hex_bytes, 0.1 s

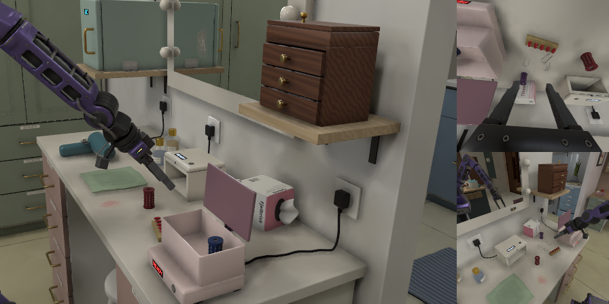R -142 439 1093, 53 79 31, -51 0 86, 56. Camera 594, 1 31 95, 100 -4 0

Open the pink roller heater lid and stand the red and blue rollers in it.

81592482380687D7FF4B5
